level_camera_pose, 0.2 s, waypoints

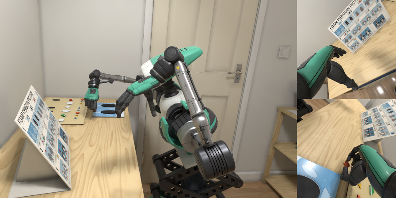R -280 515 1355, 0 100 -1, 7 -1 -100, 9, tips 18 30 106, 18 64 108, 7 44 67, -10 42 60, -22 41 55. L -20 289 774, -1 100 0, 99 1 13, 96, tips 15 12 123, 21 -106 124, 4 -106 125, -13 -107 122, -28 -104 102. Base. Camera 561, 2 29 96, 100 -7 0
R430629589500600499507499400009t500500500i500500500m500500500r500500500l500500500 L495572444499600500599501513096t500500500i500500500m500500500r500500500l500500500 B500500500

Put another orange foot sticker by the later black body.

R440628596501600500504500400000t500503499i500497499m500499500r500499499l501500499
